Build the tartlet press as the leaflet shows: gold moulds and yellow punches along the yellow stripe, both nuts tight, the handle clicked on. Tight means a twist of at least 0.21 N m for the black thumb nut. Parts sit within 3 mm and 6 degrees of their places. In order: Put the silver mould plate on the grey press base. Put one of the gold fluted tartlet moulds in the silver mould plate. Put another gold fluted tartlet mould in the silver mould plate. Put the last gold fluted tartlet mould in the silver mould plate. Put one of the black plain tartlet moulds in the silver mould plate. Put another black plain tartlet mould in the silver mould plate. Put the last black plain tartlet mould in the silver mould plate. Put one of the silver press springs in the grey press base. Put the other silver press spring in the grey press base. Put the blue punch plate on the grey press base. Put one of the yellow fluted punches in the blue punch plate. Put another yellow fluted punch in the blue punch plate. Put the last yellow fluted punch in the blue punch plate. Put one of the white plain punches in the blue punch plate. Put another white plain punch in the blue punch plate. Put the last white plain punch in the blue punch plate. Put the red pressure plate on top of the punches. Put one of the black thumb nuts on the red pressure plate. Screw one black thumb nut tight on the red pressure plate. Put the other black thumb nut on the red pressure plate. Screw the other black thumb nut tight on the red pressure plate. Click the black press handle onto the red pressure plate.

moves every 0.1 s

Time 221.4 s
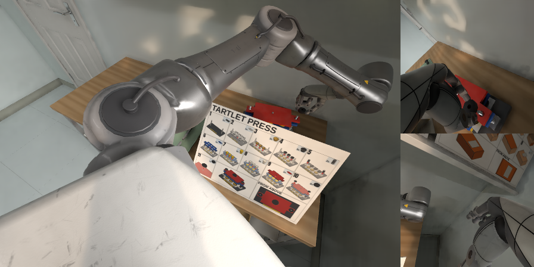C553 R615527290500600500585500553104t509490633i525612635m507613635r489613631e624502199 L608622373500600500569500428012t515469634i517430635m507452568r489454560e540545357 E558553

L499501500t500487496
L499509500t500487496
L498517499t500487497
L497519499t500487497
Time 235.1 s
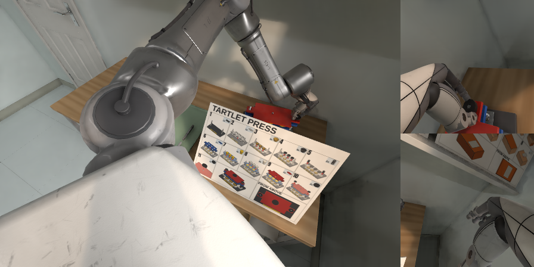C553 R615527290500600500585500553104t509490633i525612635m507613635r489613631e625503199 L608633373499600501403499475012t515469634i516429635m507452568r489455561e513529372 E558553

L499499499499554499500t501486496i502514496
L500499500499554499500t500487496i502513496e525500489
L501498499499554499500t500487496e524518492
L500498499499554500500t501484496i502512497e522540496
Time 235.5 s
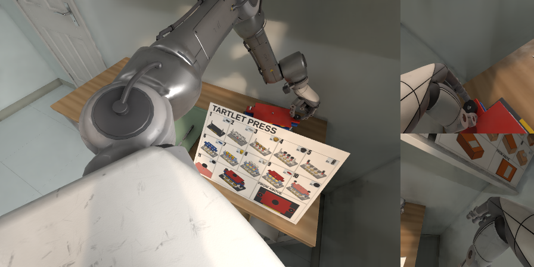C553 R615527290500600500585500553104t509490633i525612635m507613635r489613631e624503200 L608633373501600501414501551013t515470634i516431635m507452568r489453560e519529370 E558553

L500498499499554501500t501481495i502514496e523552493
Re500501501 L499499500500553501500t501481494e532562485
L499499499500538501500t500492498i501506498
L499499499499517501500t500501500i500501500e517530488
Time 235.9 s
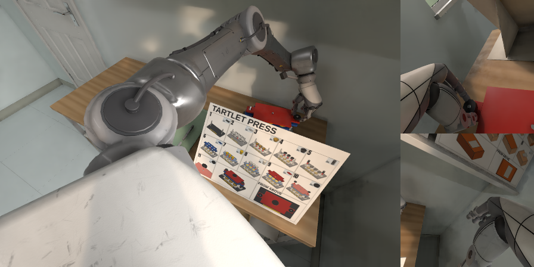C553 R615527290500600500585500553104t509490633i525612635m507613635r489613631e624503199 L607633373501600500460500592013t515470634i516429635m507452568r489453560e527548366 E558553

Lt499502500i500501499
Lt500502500i500500499
hold
Lt499502500i500499500
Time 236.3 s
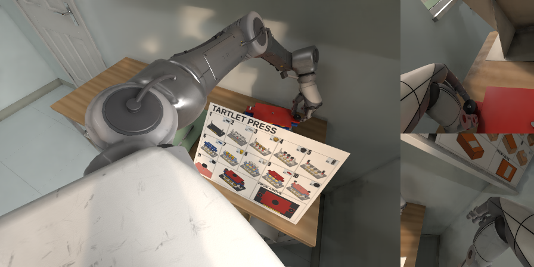C553 R615527290500600500585500553104t509490633i525612635m507613635r489613631e624503199 L607633373500600499461501592016t515472634i516428634m507452568r489453560e529550365 E558553

Lt499504500i500497500
hold
Li500498501m500501502r500501502
Li500498501m500501506r500502505
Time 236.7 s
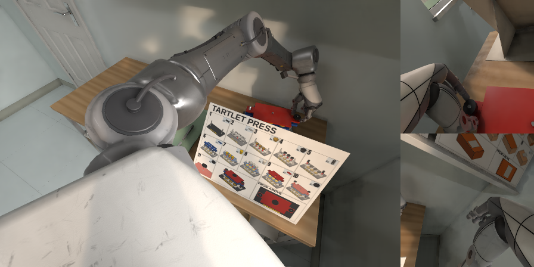C553 R615527290500600500585500553104t509490633i525612635m507613635r489613631e624503199 L607633373500600499461501592021t514476634i516425635m507452569r489454562e529550365 E558553

Lm500500506r500501506
Li500499500m500500507r500501506
Li500499500m500500506r500501505
Lm500501504r500502504
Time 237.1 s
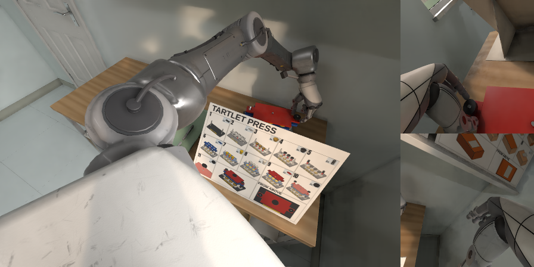C553 R615527290500600500585500553104t509490633i525612635m507613635r489613631e624503199 L607633373500600499461501592022t514476634i516423635m507453578r489456569e529550365 E558553

Lm500500502
Lm500500502
Lr500500501
L499499499
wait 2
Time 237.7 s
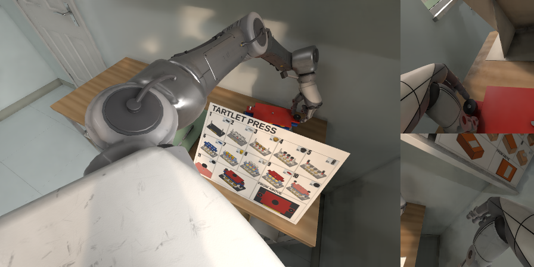C553 R615527290500600500585500553104t509490633i525612635m507613635r489613631e624503199 L607633373500600499461501592022t514476634i516423635m507453580r489457571e529551365 E558553

L499499499501477500500
L499499499501454500500
L497497498500444500500
L497497498500443499500
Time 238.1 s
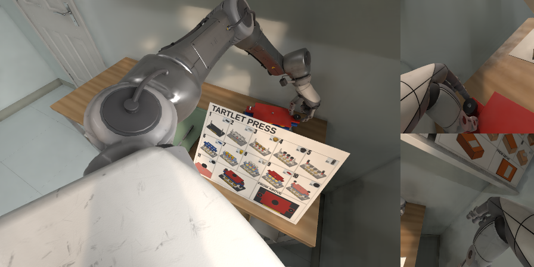C553 R615527290500600500585500553104t509490633i525612635m507613635r489613631e624502199 L607634374499600500427499568022t514476634i516423635m507453580r489457572e516541372 E558553

L499498498500443499500
L501498497500443499500
L502498497501442499500
L501497498501442499500e536464474
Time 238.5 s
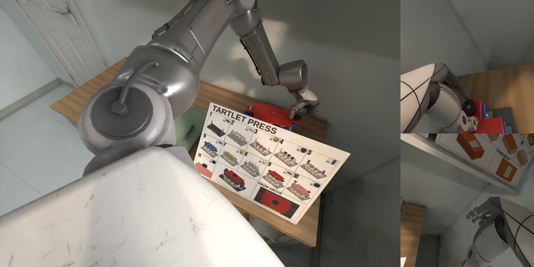C553 R615527290500600500585500553104t509490633i525612635m507613635r489613631e625503199 L608634373500600498402499482022t514476634i516423635m507453580r489457572e518524369 E558553

L499497500502443499500e532482478
L495500501502443501500e526503486
L496500500502442502500e523521492
L496502499501442503500e525531492
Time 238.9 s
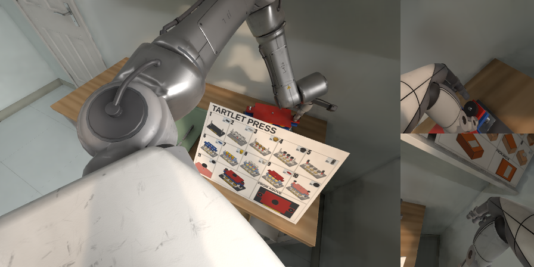C553 R615527290500600500585500553104t509490633i525612635m507613635r489613631e624503200 L608633374502600499447500415022t514476634i516423635m507453580r489457572e526523364 E558553

L497501498501443502500
L499500497501443502500
L500499496501443502500e542521470
L499499496501443502500t500499500i500501500e540526469
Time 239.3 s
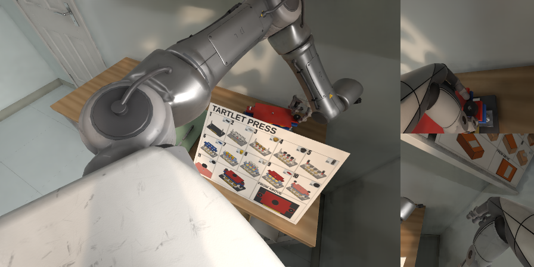C553 R615527290500600500585500553104t509490633i525612635m507613635r489613631e624503199 L607633374501600499527499404022t514476634i516423635m507453580r489457572e539532356 E558553

L499499497501443501500t501495500i500505500e537530469
L499499498500446501500
L499499498500466501500t501496500i500505500
L498500498500490502500t501497500i500504500
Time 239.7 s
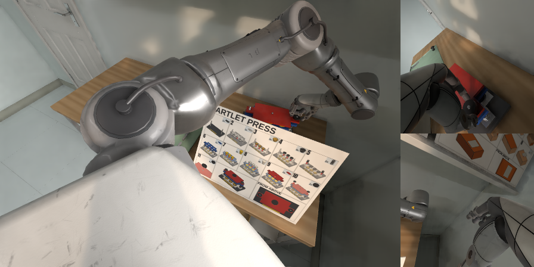C553 R615528290500600500585500553104t509490633i525612635m507613635r489613631e624503199 L607634374501600500582499443015t515472634i516427635m507453580r489457572e549542347 E558553

L499499499501519501500t500495499i500506499m500500499r500500499
L498499499501540500500t501486496i502515495m500500497r500500497
L498499499500550500500t502477493i504523492m500500496e478475519
L498499500500553500500t502478493i504521492m500500496r500500497
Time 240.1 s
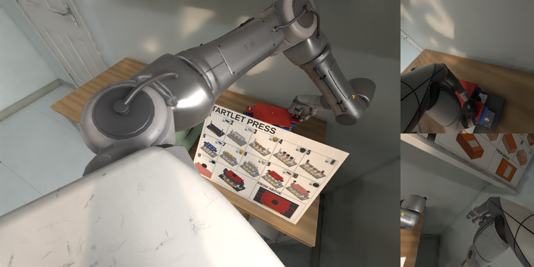C553 R615528290500600500585500553104t509490633i525612635m507613635r489613631e624503199 L607634374500600500549500413011t515469634i517431635m507453577r489457569e544535352 E558553

L499499499500553499500t502476492i504522492m500500497r500500497
L499499499499553499500t502476492i503522492m500500497r500500497e466487525
L499499499499553499500t502476492m500500497r500500497e459497529
L499499499499553499500t502477492m500500497r500499497
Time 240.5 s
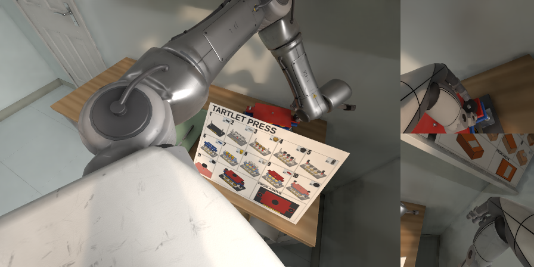C553 R615527290500600500585500553104t509490633i525612635m507613635r489613631e624503199 L607633374499600500475500403011t515469633i517431635m507453573r489457565e530529363 E558553

L499499500499553499500t502479493i503521493m500500497r500499497
L499499500499554499500t501481494i502519494m500500497r500499497
L498499499499553499500t501482495i502517495m500499497r500499498e469502515
L499499499499553499500t501484495i502516495r500499498
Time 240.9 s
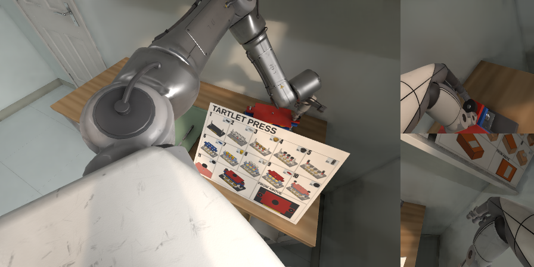C553 R615527290500600500585500553104t509490633i525612635m507613635r489613631e625503199 L608634373499600501415500448011t515469633i516430635m507453569r489455562e515529371 E558553

L499499500499553499500t501486496i502515495m500499499r500498499
L499499500499553499500t501488497i502513496m500499499
L500498500499553499500t501489497e521502491
L500498499499553499500t500487497e522518493
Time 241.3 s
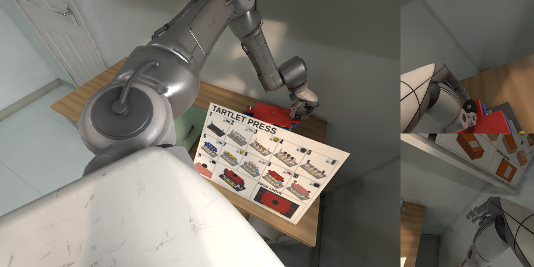C553 R615527291500600500585500553104t509490633i525612635m507613635r489613631e625503199 L608634373500600501401500512012t515469634i516430635m507451568r489453560e516528370 E558553

L499498499499553500500t501484496i502513496e520537496
L499498499499553501500t501483496i502514496e522551494
Re501502501 L499499500500553501500t501483495e532560486
L499499500500549501500t501488497i502510497e539561476
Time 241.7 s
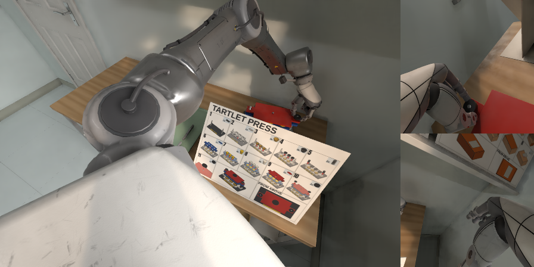C553 R615527290500600500585500553104t509490633i525612635m507613635r489613631e624503199 L608633373501600500445500584012t515469634i517430635m507451567r489453560e525544368 E558553

L499499499500531501500t500497499i500504499
L499499499t500501500i500501500
L498499499500502501500t500502500i500501500
Li500500499
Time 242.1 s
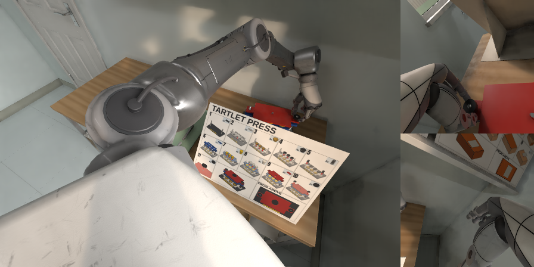C553 R615527290500600500585500553104t509490633i525612635m507613635r489613631e624503200 L607634374500600500470500595014t515470634i517429635m507451567r489453560e531553364 E558553

Lt500502500i500500499
Lt499503500i500498499
Lt499504500i500497500
hold
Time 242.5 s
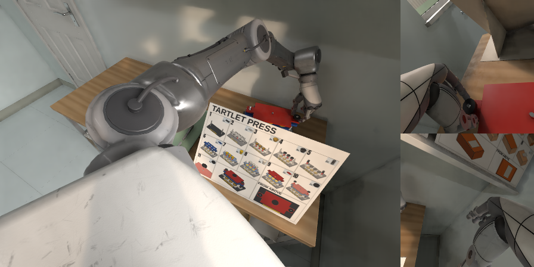C553 R615527290500600500585500553104t509490633i525612635m507613635r489613631e624503199 L607634374500600500470500595018t515473634i517427635m507451567r489453560e531554363 E558553

Lt500502500m500501503r500501502
Li500499500m500502507r500501505
Lt500501500m500502508r500501506
Li500499500m499500507r500501506
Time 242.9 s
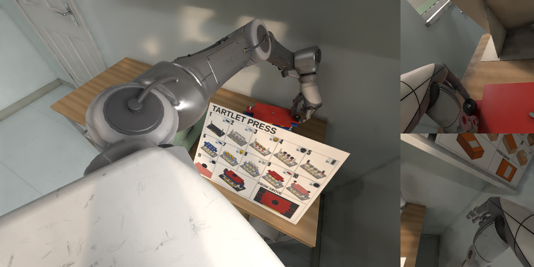C553 R615527290500600500585500553104t509490633i525612635m507613635r489613631e624503199 L607634374500600500470500595020t514475634i516424635m507453573r489454564e531554363 E558553

Li500499501m499500505r500501505
Lr500502504
Lm500500502
hold
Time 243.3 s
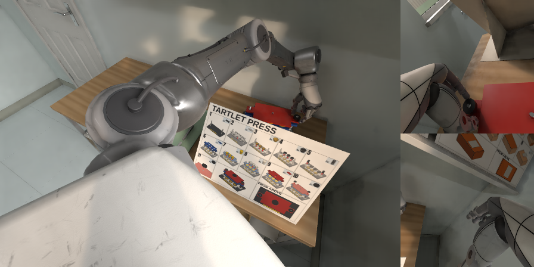C553 R615527290500600500585500553104t509490633i525612635m507613635r489613631e624503199 L607634374500600500470500595021t514475634i517423636m507453579r489457571e531554363 E558553

L499498498m500499501
hold
L499498498500488500500
L499499498500467500500
L498498499500451500500
